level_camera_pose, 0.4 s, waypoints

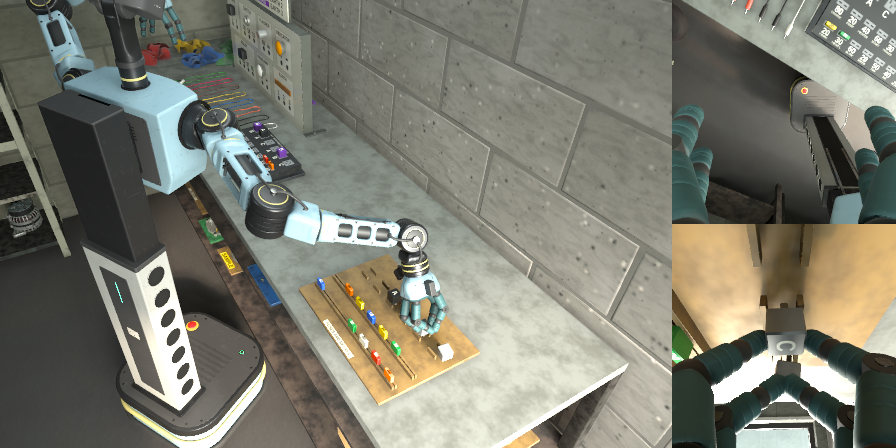R 218 924 781, 24 89 -40, 87 -1 49, 20, tips 19 -17 130, 19 20 130, -19 5 127, -19 -5 127. L -531 566 1635, 0 100 0, 86 0 -51, 112, tips 19 66 131, 19 -66 131, -19 -66 131, -19 66 131. Base. Camera 1828, 1 63 78, 100 -1 0
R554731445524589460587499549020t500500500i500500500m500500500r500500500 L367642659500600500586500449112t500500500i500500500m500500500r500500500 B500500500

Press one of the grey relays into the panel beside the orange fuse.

R554728445524589460587499549005t500515494i500474489m500485492r500515491
